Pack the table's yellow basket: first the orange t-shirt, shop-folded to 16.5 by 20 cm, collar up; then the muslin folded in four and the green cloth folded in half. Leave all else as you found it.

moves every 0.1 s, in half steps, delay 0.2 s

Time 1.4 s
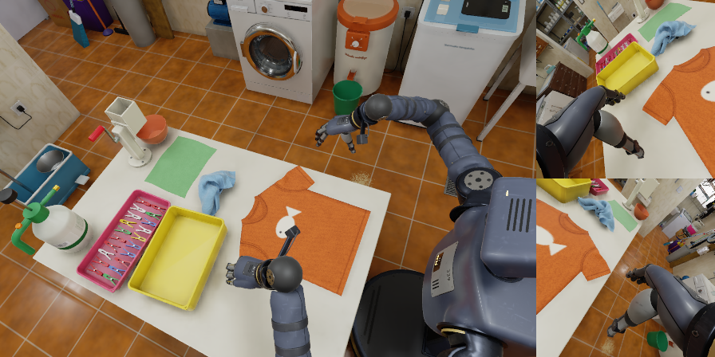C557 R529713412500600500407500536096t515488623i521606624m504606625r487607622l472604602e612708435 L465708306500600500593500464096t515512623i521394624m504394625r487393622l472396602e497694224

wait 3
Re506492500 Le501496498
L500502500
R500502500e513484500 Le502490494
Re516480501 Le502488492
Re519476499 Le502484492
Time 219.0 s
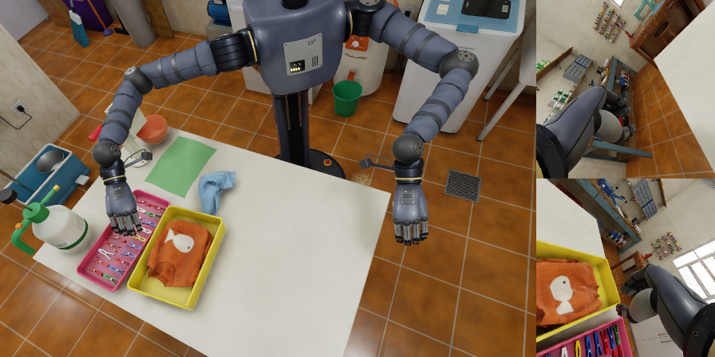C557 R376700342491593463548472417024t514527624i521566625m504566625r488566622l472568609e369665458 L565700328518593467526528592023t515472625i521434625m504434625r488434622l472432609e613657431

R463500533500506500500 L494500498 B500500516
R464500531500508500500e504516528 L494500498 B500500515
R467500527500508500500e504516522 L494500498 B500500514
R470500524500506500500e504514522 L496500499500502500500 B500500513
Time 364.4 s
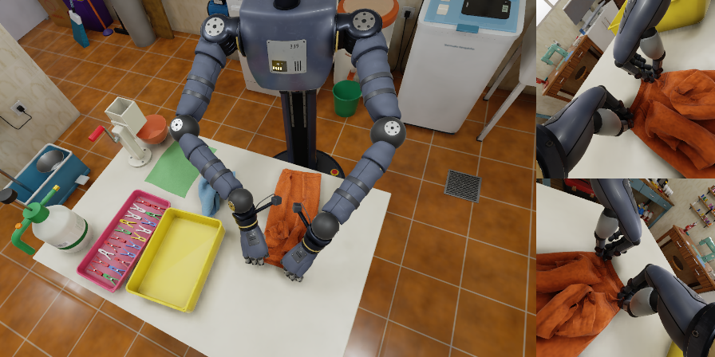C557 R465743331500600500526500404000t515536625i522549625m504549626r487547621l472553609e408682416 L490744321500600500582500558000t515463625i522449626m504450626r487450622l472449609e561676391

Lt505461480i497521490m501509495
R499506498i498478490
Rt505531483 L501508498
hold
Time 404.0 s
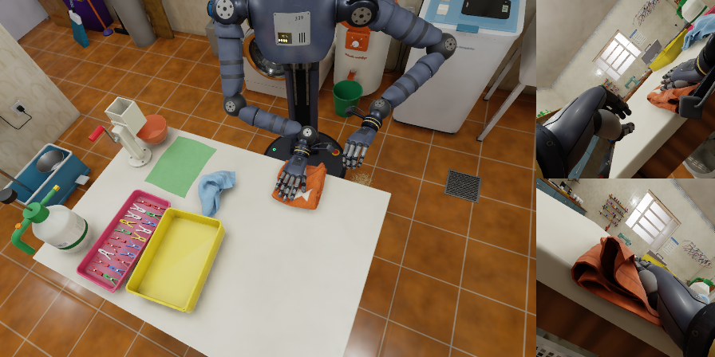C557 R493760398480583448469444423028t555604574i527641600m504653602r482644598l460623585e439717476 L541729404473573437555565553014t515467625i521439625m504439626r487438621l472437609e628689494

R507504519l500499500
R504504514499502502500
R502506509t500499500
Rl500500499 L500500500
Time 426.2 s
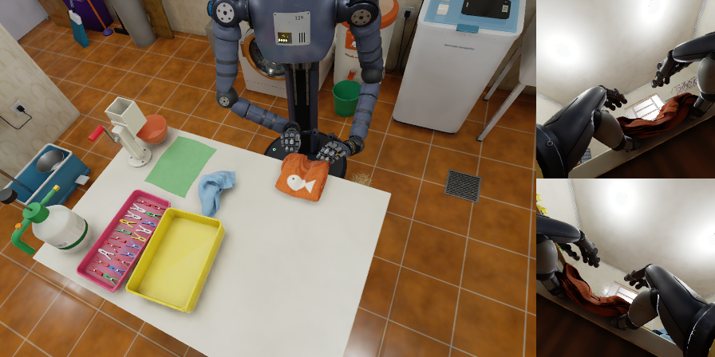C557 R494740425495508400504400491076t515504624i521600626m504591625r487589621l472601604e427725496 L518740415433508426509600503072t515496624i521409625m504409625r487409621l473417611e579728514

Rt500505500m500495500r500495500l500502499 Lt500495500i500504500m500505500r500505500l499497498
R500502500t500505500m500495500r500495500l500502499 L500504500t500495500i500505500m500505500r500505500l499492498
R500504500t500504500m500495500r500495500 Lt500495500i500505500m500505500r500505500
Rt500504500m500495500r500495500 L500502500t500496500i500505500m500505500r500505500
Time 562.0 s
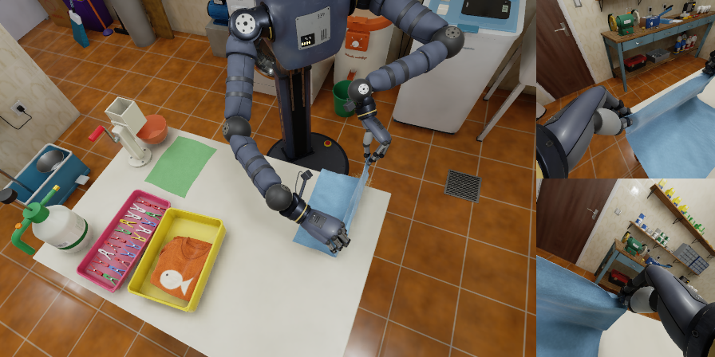C557 R523714331543588480572453449000t514545624i522550626m505552626r488546622l472549610e447692420 L553714397476586456420508560000t515457624i522448626m503456624r487453622l472451609e616665467

R460512515 L461512519493500488500
R462516516 L463516518494500486500
R464518514 L464520516494500486500e458508475
R467524513499500498500 L466524517494500486500e457508477
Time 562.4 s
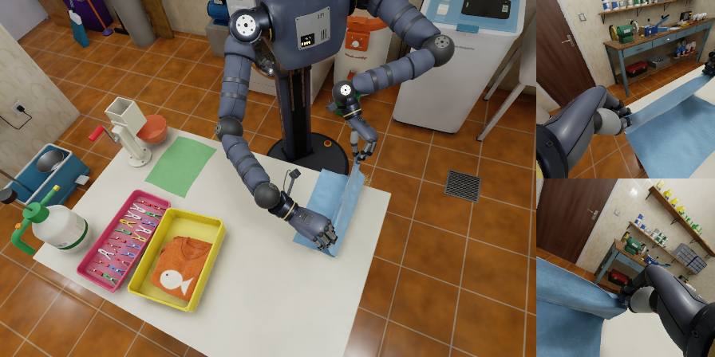C557 R515717335544587480572452449000t514545624i522550626m505552626r488546622l472549610e440696424 L545717400484586452421519559000t515457624i522448626m503456624r487453622l472451609e608669462

R467526513 L468524515494502484500e456514480
R469528514 L469526514494500484500
R469528512499500498500 L471530514494500486500
R472532510 L473532515494500486500
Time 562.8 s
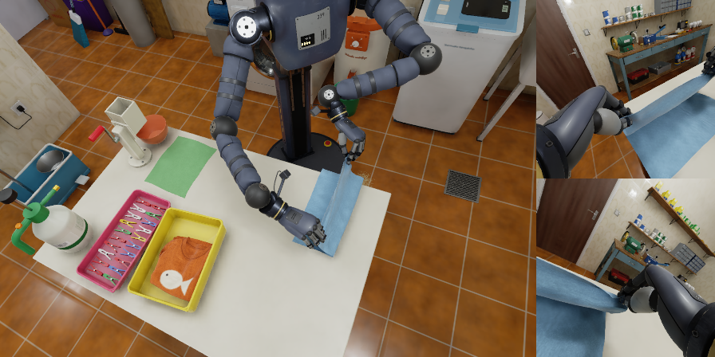C557 R509722338545587480571451449000t514545624i522550626m505552626r488546622l472549610e435699428 L538722403494585448424530558000t515457624i522448626m503456624r487453622l472451609e598672458

R474534511499500498500 L475534513494500486500
R474534509499500498500e487510517 L476534511494500486500
R476536510499500498500 L476536511494500486500e458532500
R479536508499500498500 L478536510494500486500e464544508
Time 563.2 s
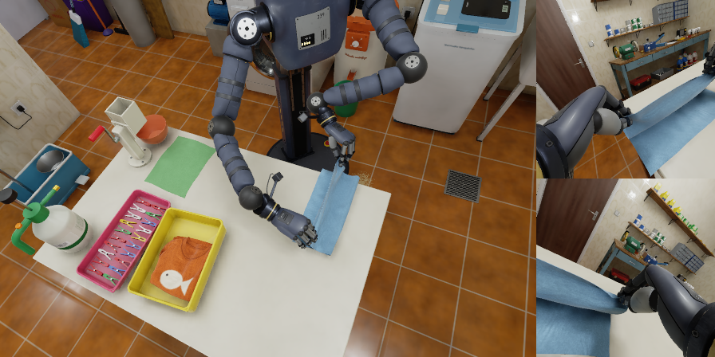C557 R503729340547586479570449450000t514545624i522550626m505552626r488546622l472549610e432702433 L533729406503583444428541556000t515457624i522448626m503456624r487453622l472451609e589677456

R481536509497500495500 L480538511494500486500e468554515
R483534507 L484536510495500488500e474550517
R486530506499500498500 L487530509497500491500e480544519
R488524505499500498500 L492524506496500493500e487534517
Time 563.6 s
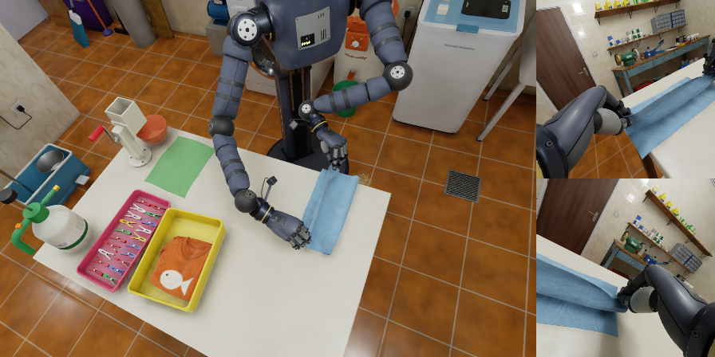C557 R499736342549584478569447451000t514545624i522550626m505552626r488546622l472549610e431706436 L528737408511579440433550554000t515457624i522448626m503456624r487453622l472451609e581687459

R493516502499500498500 L494518505498500493500e490526514
R498508501
hold
hold
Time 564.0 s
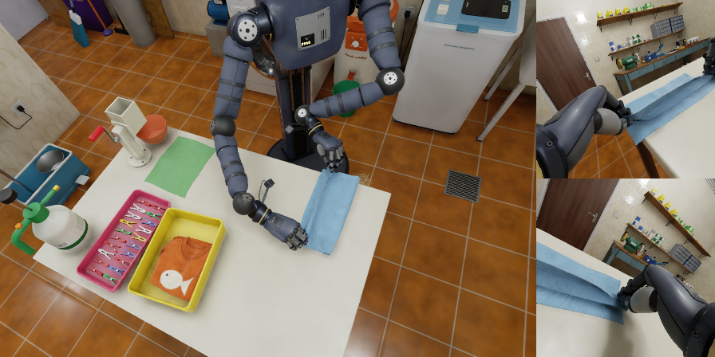C557 R498740343551583477568445451000t514545624i522550626m505552626r488546622l472549610e432707438 L527740408515578439435554553000t515457624i522448626m503456624r487453622l472451609e579693461

hold
R501492496 L504492499501500502500
R506482495 L507484496502500507500e521504506
R511470493501500502500 L514472494505500510500e534506512
R517462493 L521464492507500512500
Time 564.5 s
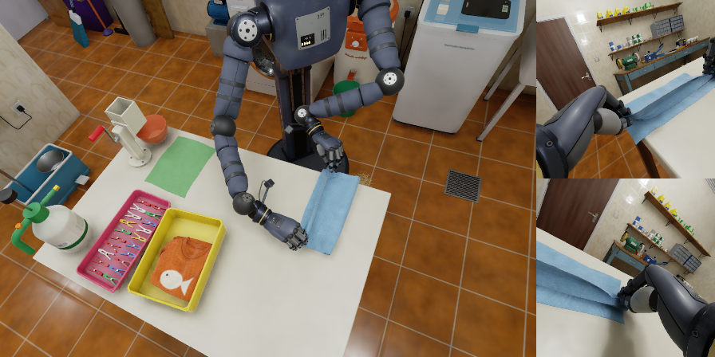C557 R498739342551583477568445451000t514545624i522550626m505552626r488546622l472549610e432707437 L527739408514578439434553553000t515457624i522448626m503456624r487453622l472451609e580693462

R522454488501500504500 L528456490507500517500
R527454485503500505500 L533454487509500519500
R532450483501500504500 L536454484510500522500
R536454484501500504500 L541456483510500522500
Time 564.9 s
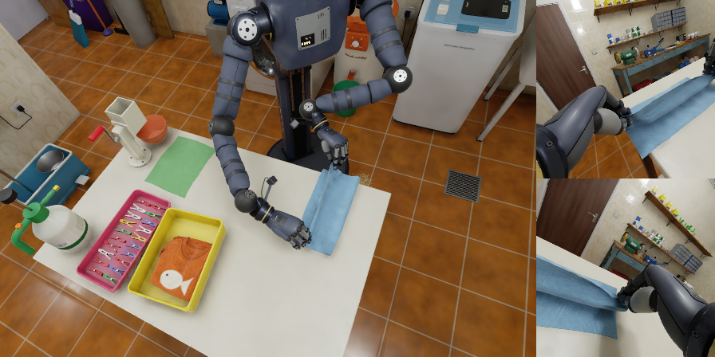C557 R502731340548585479570448451000t514545624i522550626m505552626r488546622l472549610e432703433 L531731406505582443429543556000t515457624i522448626m503456624r487453622l472451609e590690463

R539456482 L543460484508500521500e557472511
R541460481501502502500 L545462482509502519500
R544466480501502504500 L548466481509502519500
R546472478501500504500 L550474480509500519500
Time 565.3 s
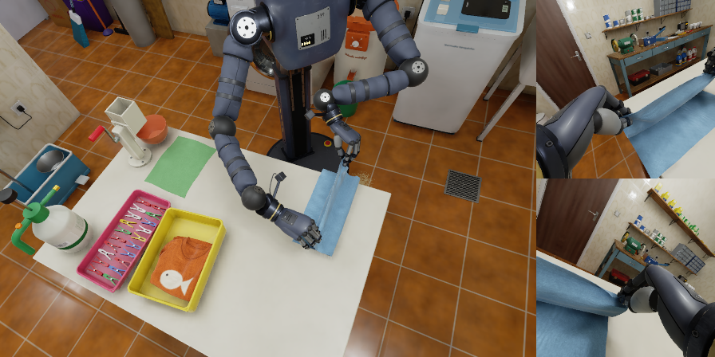C557 R509722337546586480571450450000t514545624i522550626m505552626r488546622l472549610e436698427 L539722403492585449423527558000t515457624i522448626m503456624r487453622l472451609e602685466

R551484478 L554484479509500519500
R553494478 L557492478509500519500
R553502478 L557502478507500519500
R551508478499500498500 L555510477507500517500e541490531
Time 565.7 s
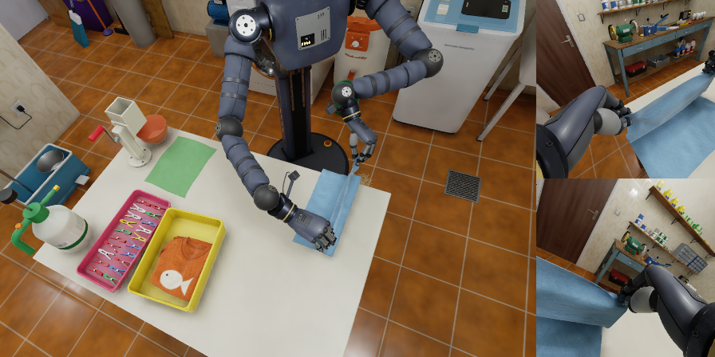C557 R520718332544587480572452449000t514545624i522550626m505552626r488546622l472549610e446694421 L549718398479587455421512560000t515456624i522448626m503455624r487453622l472451609e613683472

R549516477 L555516477506500514500e536490527
R546522478499500498500 L553520478505500512500
R539526482497500495500 L544528484504500507500
R529528488497502495500 L533530487503500505500
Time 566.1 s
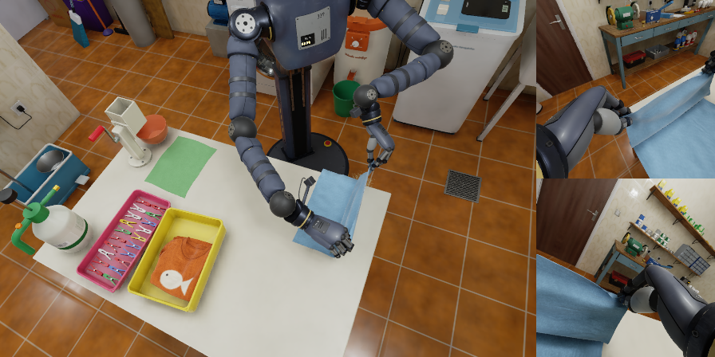C557 R531720327546587480571451450000t514545624i522550626m505552626r488546622l472549610e459691418 L560720393469586459420500560000t515456624i522448626m503455624r487453622l472451609e620681478

R517524493497502497500 L521526492
R510516495 L514520496501498502500
R505510497499500498500
L504504499
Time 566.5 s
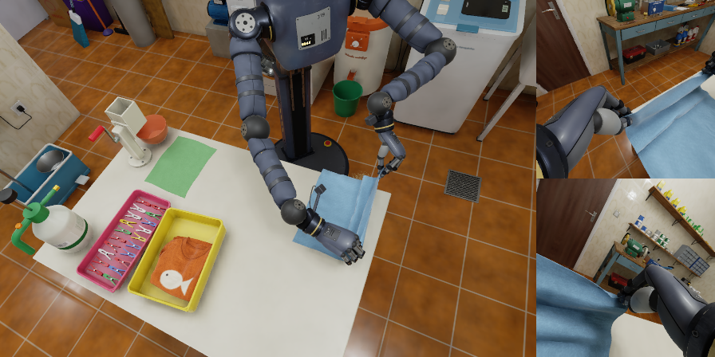C557 R536725325548585479570448450000t514545624i522550626m505552626r488546622l472549610e466690418 L566725391466585460420497560000t515456624i522448626m503455624r487453622l472451609e621683480

R500500500500500500500 L502502501500500500500
L502500501
hold
hold
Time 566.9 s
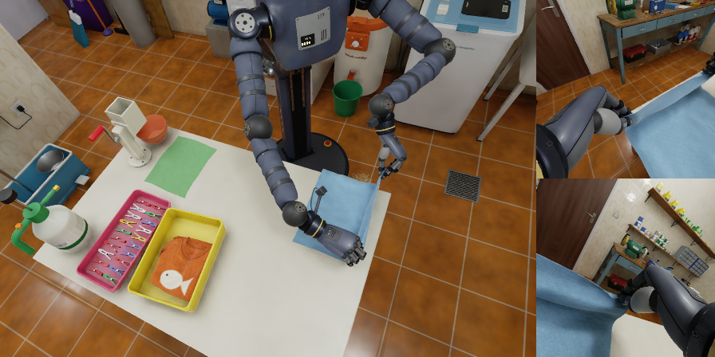C557 R537726325549585478569448450000t514545624i522550626m505552626r488546622l472549610e467690418 L566726391466585460420496560000t515456624i522448626m503455624r487453622l472451609e621683480

R493496502 L495496503
R489492503 L490492505499500498500
R483488507499500502500 L481488509497500495500
R476484510 L474486511496500493500
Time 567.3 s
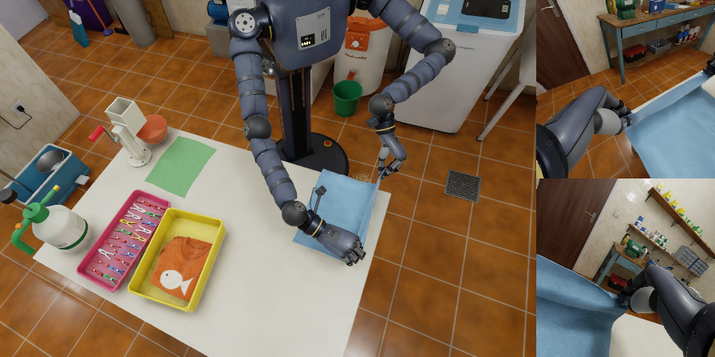C557 R536726325548585478569448450000t514545624i522550626m505552626r488546622l472549610e465691418 L566726391466585460420497560000t515456624i522448626m503455624r487453622l472451609e621683480

R469486512501500502500 L468484515495500490500
R464488514 L466486517495500488500e483496480
R462492516501500502500 L461492518495500488500e478498477
R459496517 L459496517495500488500
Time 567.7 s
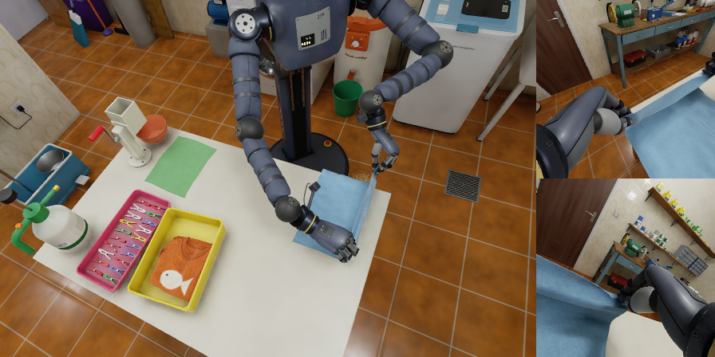C557 R530723328547586479570449450000t514545624i522550626m505552626r488546622l472549610e457694420 L560723394472586457420504560000t515456624i522448626m503455624r487453622l472451609e618683477

R461500518 L459500519496500486500
R460502515501498502500e457504512 L461502519494500486500
R462504516 L461504519494500486500
R461504518 L461506519494500486500
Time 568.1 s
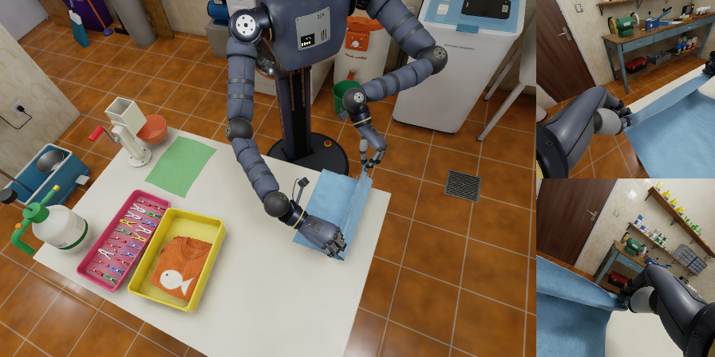C557 R522723331546586480571450450000t514545624i522550626m505552626r488546622l472549610e448696422 L551722397481586453421515559000t515456624i522448626m503455624r487453622l472451609e612685472

R461510518 L461510518494500486500
R462514516498500499500 L461514518494500486500
R464518514499500498500 L464520516494500486500e463510483
R467522513499500498500 L468524515494500486500
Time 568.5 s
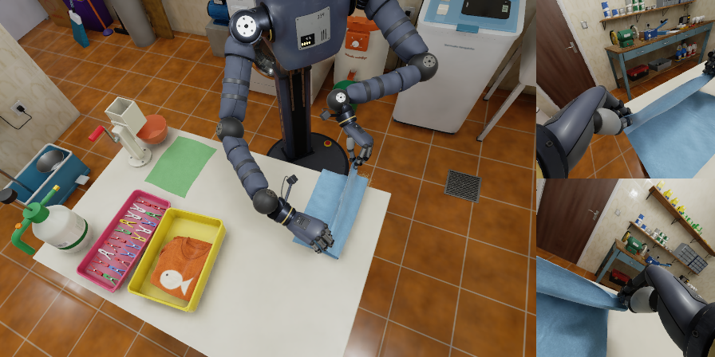C557 R514725335546587480571451450000t514545624i522550626m505552626r488546622l472549610e440699426 L543724401490586449423526558000t515456624i522448626m503455624r487453622l472451609e604688468

R469526512499500498500 L469526514494500486500
R469528512499500496500 L470528516496500486500
R469528512499500496500 L470526516493500488500
R469528514499502498500 L471526514493500488500
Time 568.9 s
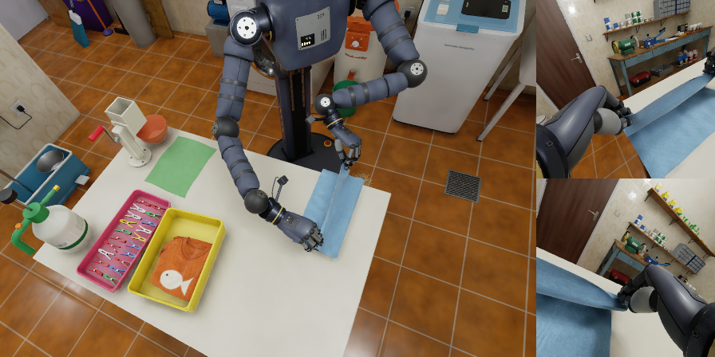C557 R507730338548585479570449450000t514545624i522550626m505552626r488546622l472549610e436702430 L537730404499584446426536557000t515456624i522448626m503455624r487453622l472451609e595691466

R469528512497502497500 L469528514494500486500
R471528512 L471528514494500486500
R476528511499500498500 L475528513496500486500
R479524508 L480524511497500489500
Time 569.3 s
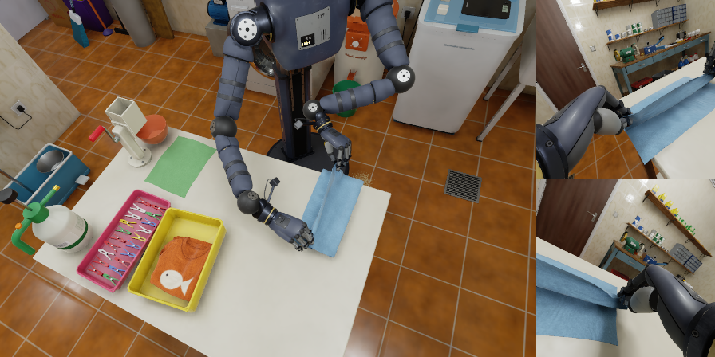C557 R501736340550584478568446451000t514545624i522550626m505552626r488546622l472549610e433705435 L530736406508581441430546555000t515456624i522448626m503455624r487453622l472451609e586695465

R484518506 L485518508496500493500e476520510
R489512503 L490514505497502495500e486520512
R495506503 L494508505
hold
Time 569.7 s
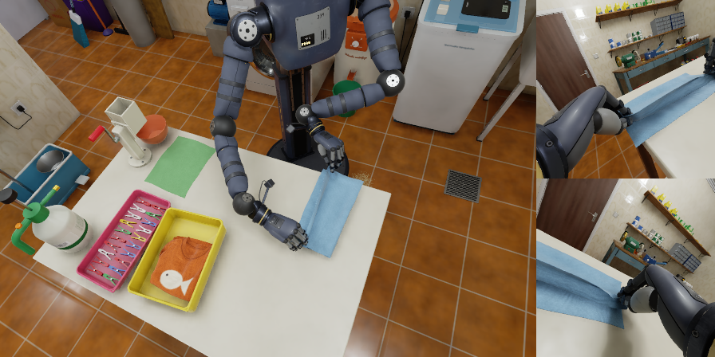C557 R497740342550583477568446451000t514545624i522550626m505552626r488546622l472549610e432707437 L527740408513578439434552554000t515456624i522448626m503455624r487453622l472451609e581699466

L502500501
hold
R498500499499500498500
R498502499 L499500502
R496504501499500498500 L498502501499498498500e495514509
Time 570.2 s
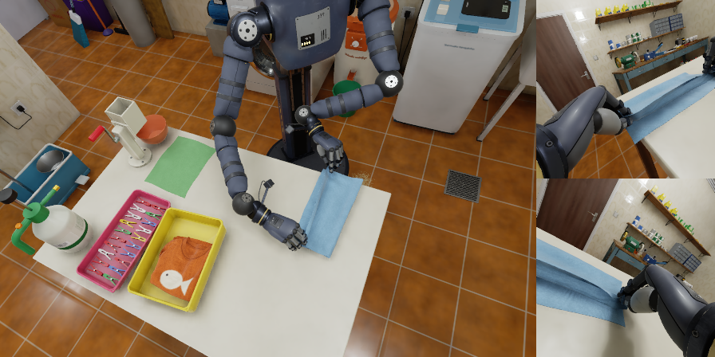C557 R497740342550583477568446451000t514545624i522550626m505552626r488546622l472549610e432707438 L527740408513578439434553554000t515456624i522448626m503455624r487453622l472451609e580699466

R491504502497500495500 L495504503499498496500e492520514
R489506503497500491500 L494506505499500496500e490518514
R486506504495500488500 L492506506497500495500e488514511
R484508506493500489500 L490508505498500493500e484516510
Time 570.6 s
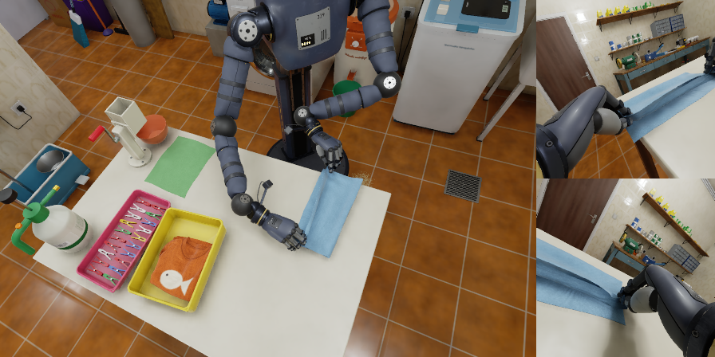C557 R496741343553581476566443452000t514545624i522550626m505552626r488546622l472549610e433709439 L526741408515578439435554553000t515456624i522448626m503455624r487453622l472451609e579702469

R484508504495500490500 L490508505498500493500e484516510
R487506502497500491500 L493506504499500496500e488514511
R491506502496500493500 L495504503499500496500e492514512
R494504500 L497504503e494512513
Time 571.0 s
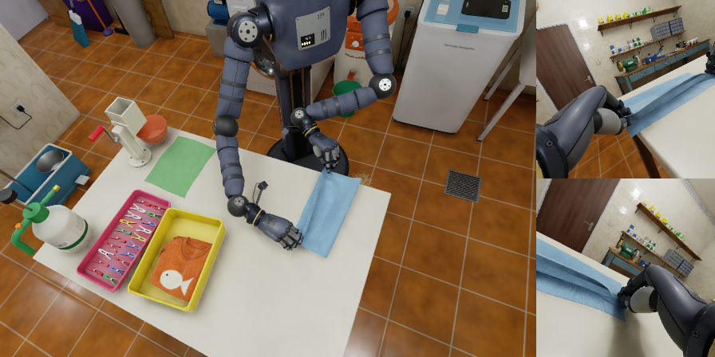C557 R493742343560576474561436454000t514545624i522550626m505552626r488546622l472549610e434711441 L524742409518576437437558552000t515456624i522448626m503455624r487453622l472451609e575705471

R496502501499500498500 Le498508508
Rm500489494
hold
hold
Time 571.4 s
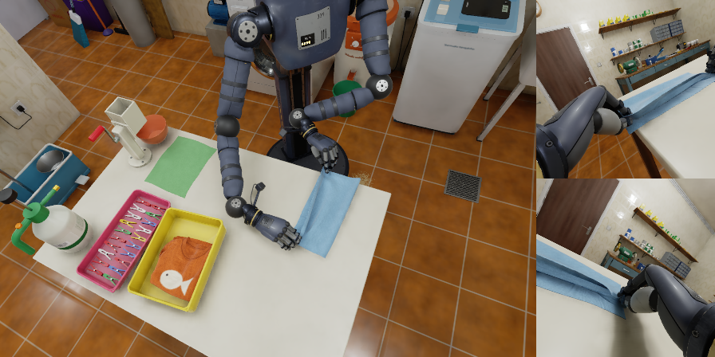C557 R492742344562574473560433455000t514545624i522550626m505552626r488546622l472549610e434712442 L523743410520575437438559551000t515456624i522448626m503455624r487453622l472451609e574707472

Rr500501500 L502498501t505467482i496523489
R501498498t504521489i498487494m501495496r499505500l500504500 L502496501t503478488i497515493m501502497r500496500l499496500e502508509
R499496498t502500498i499502499m501505499r500509500l499509500 L501496502t501498497i498500498m501490500r499486501l499490501e502512513
R498494499t501485501i499513501m501511500r499520502l501513500 L501496502t500514500i499489500m500482502r500485500l499483501e500512513
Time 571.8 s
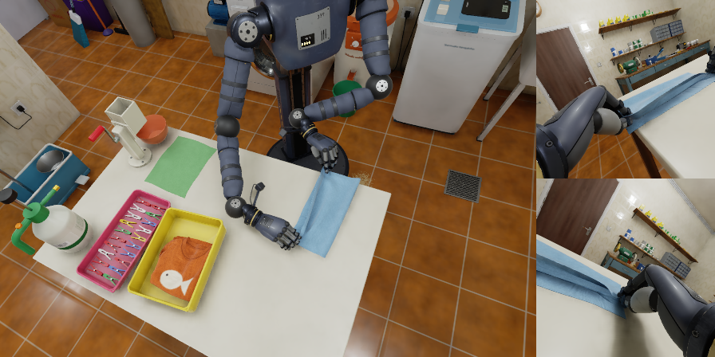C557 R492742344562574473559433455000t514545624i522550626m503552625r488547622l472549610e434711442 L523742409520575437438559551000t515456624i522448626m503455624r487453622l472451609e574708473

R496494501t500482501i498514500m501513500r500515501l500512500 L499494502t500517502i501489499m500481503r501490500l500488500e499510510
R496496501t500482502i498513499r500508499 L498496501t500517502i501489499m501486501r501493499l501494499e497510511
R497496503t500493500i499505499m500504500r500502498l500506500 L498496501t500507501i500495500m501495500l501497499e495510511
R497496503 L498498501t500501500i500499500m501500499e495510509
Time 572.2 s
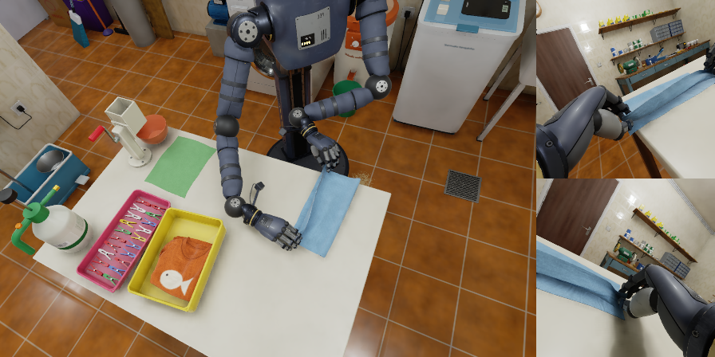C557 R491741344562574472559433455016t515532624i522562626m504563625r487565623l472563610e434711442 L522742410519575437438559552016t515468624i521438626m503437626r488439622l472435610e574710475

Rr500501500 Ll500498500e496508505
Ri500499500 Lm500501500
Rt500501500
hold
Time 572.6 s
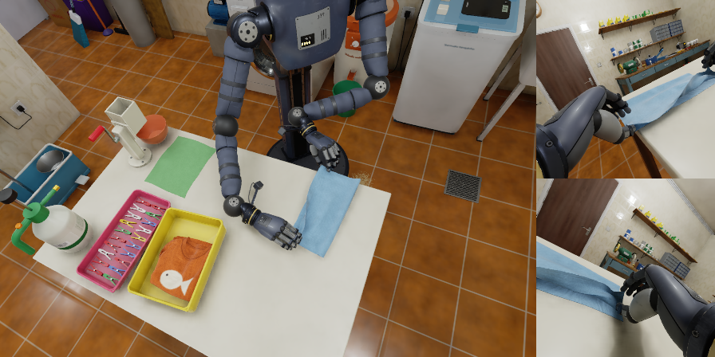C557 R491741344562574472559433455022t515528624i521565625m504565625r487566621l472567610e433711442 L522741410520575437438559552022t515472624i521435625m504435625r488435621l472433609e573712477

Rr500497500l500497500
Rt500505499i500498500m500499500r500495500l500495500
Rt500510498i500495499m500497500
R500500500501500502500t500501500i500499500m500499500 L499500502
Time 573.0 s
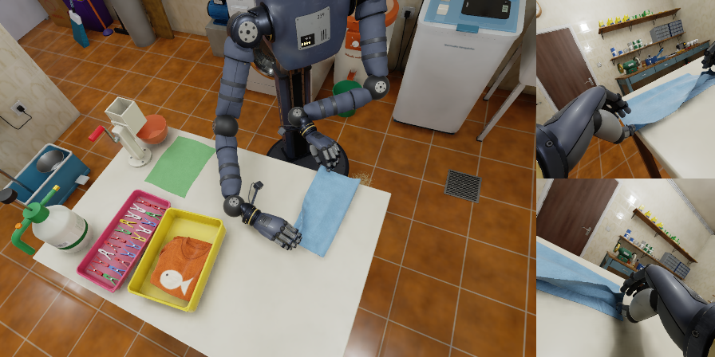C557 R491741344562574473559433455021t515529624i521565625m504565625r487564621l472566610e433711442 L522741410520575437438559552022t515471624i521435625m504435626r488435621l472433609e573712477

R500500500503500505500t500496501i500502500m500501500r500504500l500504500 Le495506509
R500498500504500507500 L497500503
R499498502505500512500 L496500505e493512515
R499498504506500516500 L495500509e493516517
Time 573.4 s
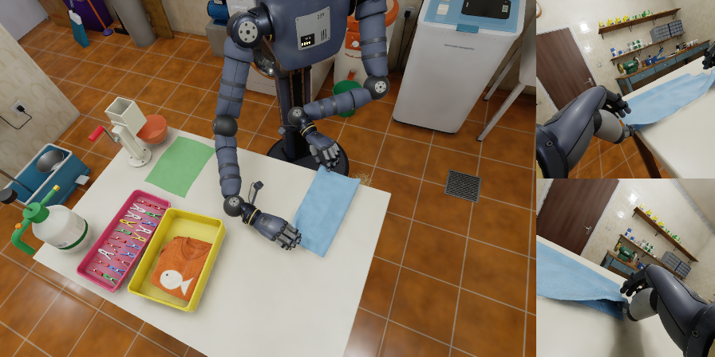C557 R491741344560575474561435454018t515531624i521564625m504564625r487563621l472565610e432710442 L522741410520575437438559552022t515471624i521435625m504435626r488435621l472433609e573712478

R496498505507500519500 L497500511e495516517
R494496506509500519500 L498500512e497514516
R492496506511500520500 L500500513e499512516
R491498508511500520500 L502500515e501512519
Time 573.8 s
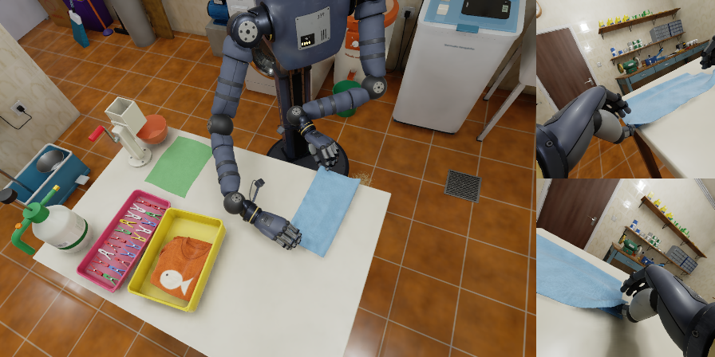C557 R490741345550583478568446451020t515529624i521565625m504565625r487565622l472567610e427707441 L521741412520575437438559552022t515471624i521435625m504435626r488435621l472433609e572715482

R489500509508500521500 L504500514500502500500e506512521
R486498512508500521500 L507498517500506500500e516512522
R483498516509500519500 L509496519499510502500e529510521
R480498519509500519500 L511494520499516502500e537512528
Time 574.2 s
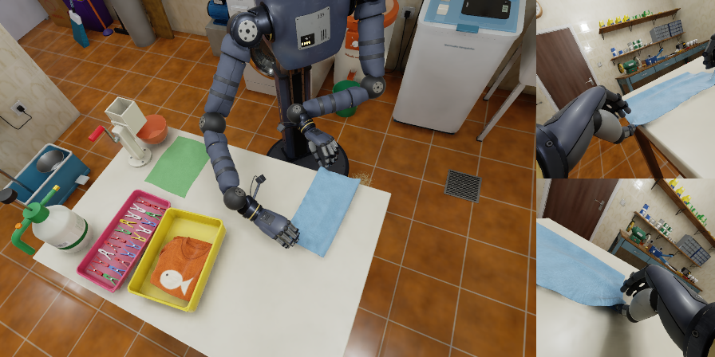C557 R487741347537592484576460448020t515529624i521565625m504565625r487565622l472567610e421701439 L521741415519575437439559553022t515471624i521435625m504435626r488435621l472433609e574718486

R479500521509500519500 L512492522499518502500e541514536
R480496523507502517500 L514488521498520501500e546508533
R482488524508504515500 L516484517498520501500
R487482523507508512500e470472503 L520480510499520502500
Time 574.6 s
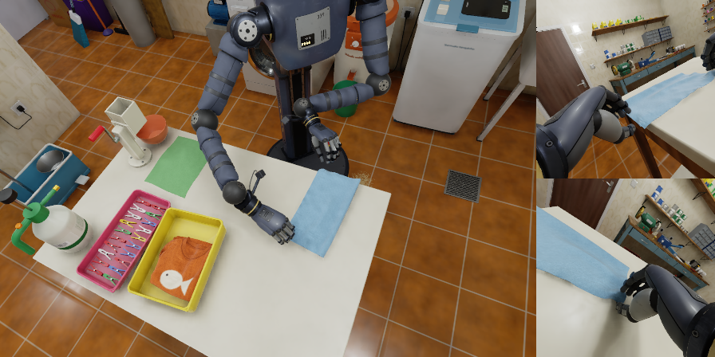C557 R482741351523597490580475445020t515529624i521565625m504565625r487565622l472567610e416697439 L523740420510575435445558559022t515471624i521435625m504435626r488435621l472433609e583720492

R492476520506510508500 L521480506499518502500
R494476519506512506500 L522480504499516502500
R497478518505512504500 L518480501499514502500
R498480514501510502500 L515484500499510502500
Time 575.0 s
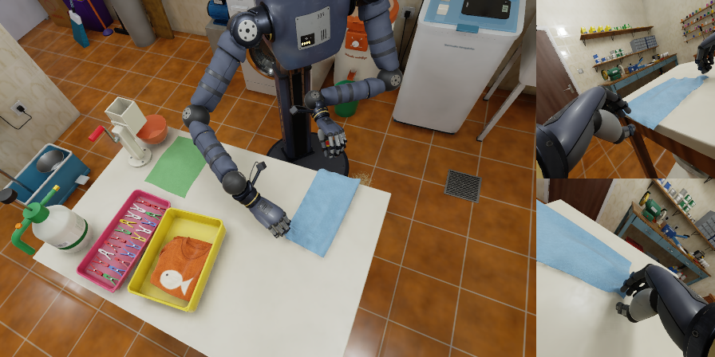C557 R479737356515599493578484439020t515529624i521565625m504565625r487565622l472567610e410692440 L527736422500575434453558566022t515471624i521435625m504435626r488435621l472433609e594717494

R497486510502506501500 L510490501499506502500
R498492506 L506492500500504500500
hold
hold
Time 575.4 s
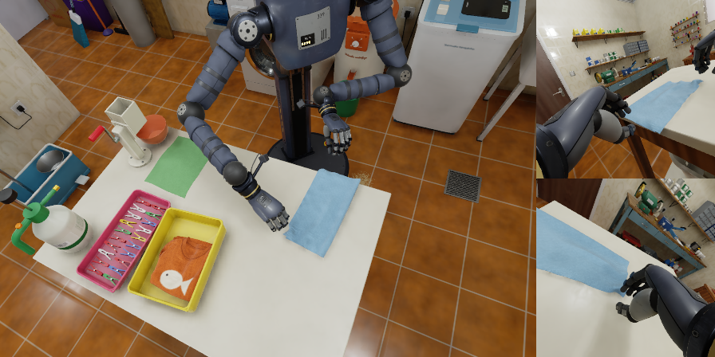C557 R478734359513599494574487434020t515529624i521565625m504565625r487565622l472567610e407690441 L530733422495575434457558569022t515471624i521435625m504435626r488435621l472433609e599715495

hold
Le496510513
Le483530543
Le471542567
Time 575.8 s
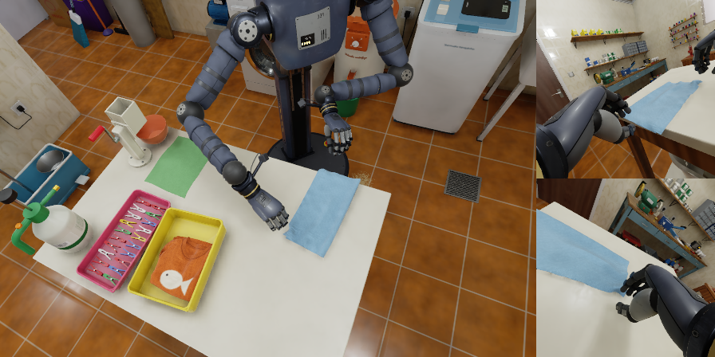C557 R479734359513599495574487434020t515529624i521565625m504565625r487565622l472567610e407690441 L530732422494575434457558569022t515471624i521435625m504435626r488435621l472433609e599716496

Le463544574
Le456540575
R500500500500502500500 Le451536573
Le447530572
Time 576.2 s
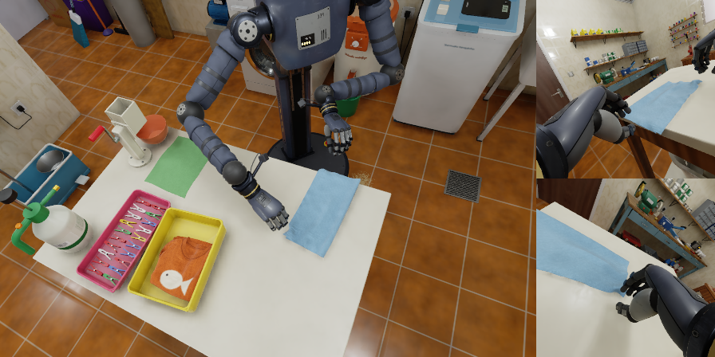C557 R479734359513599495574487434020t515529624i521565625m504565625r487565622l472567610e407690441 L530732422494575434457558570022t515471624i521435625m504435626r488435621l472433609e591725511

Le441524572
Le433520570
Le428516566
Le425510563
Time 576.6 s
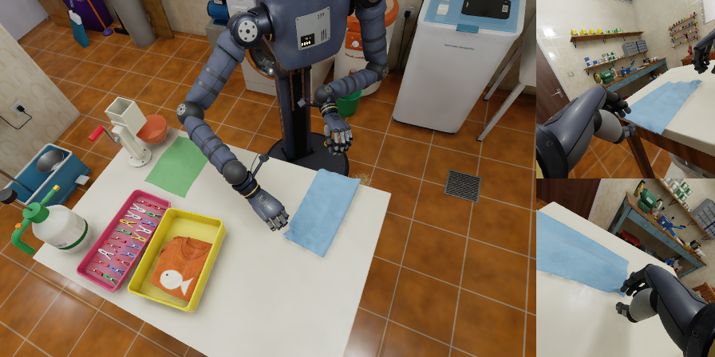C557 R479733359513599495574487433020t515529624i521565625m504565625r487565622l472567610e407690441 L530732422494575434457558570022t515471624i521435625m504435626r488435621l472433609e579730526

R500498500 Le419502561
Le414496555
Le412490551
Le409484546
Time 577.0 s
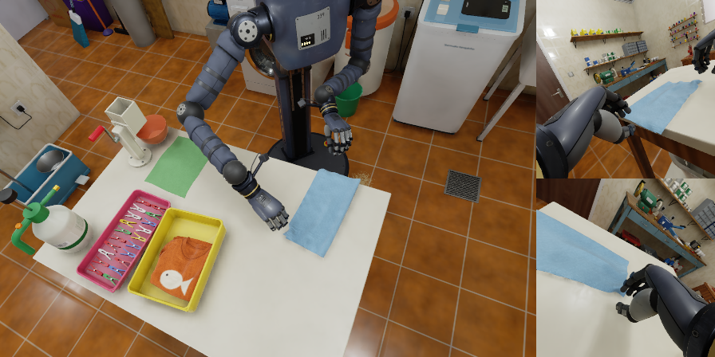C557 R479733359513599495574487434020t515529624i521565625m504565625r487565622l472567610e407690441 L530732422494575434458558570022t515471624i521435625m504435626r488435621l472433609e562731539

R501498504t500492500i500507500m500507500r500507500l500507500 L502500499t500506500i500494500m500493500r500493500l500493500e429482535
R504494514498502499500t500484500i500516500m500515500r500515500l500514500 L506500500496504499500t500515500i500485500m500486500r500485500l500487500e485494516
R511490524494504498500t500483500i500517500m500515500l500515500 L511502499494510498500t500517500i500483500m500483500r500487501l500485500e541508502
R518484539490508497500m500511500r500511500l501509499 L519502499492516498500r500488500e575512495
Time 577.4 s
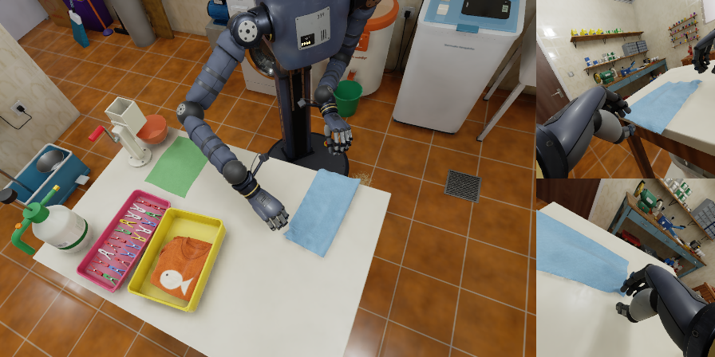C557 R479733360513599494573487433028t515526624i521568625m504569625r487569622l472571610e406689442 L530732422494575434458558570028t515474625i521432625m504432626r488431621l472429609e549728546

R522480551489512497500l501506499 L523504499490520497500l500494500e583508496
R525478562487514496500r500503500 L526506497489522497500l500497500e584504498
R530478568485514495500 L526506495487524494500
R532480566485514493500 L526506495487526494500
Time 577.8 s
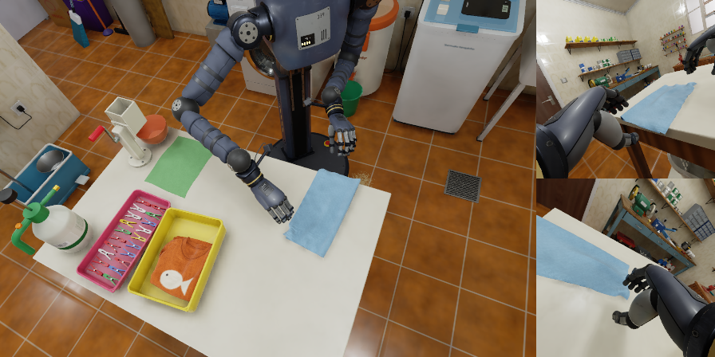C557 R483730368514598486568480430056t515511624i521583625m504582625r487582622l473584609e400688448 L534733421488571431468563570057t515489624i521417625m504417626r488417622l472416610e565730545

R535484565485516493500 L527508494487528494500
R533486564483516495500 L527508494487528496500
R533488562481518494500 L527508494487526496500
R533492562481520494500 L525508493487526494500
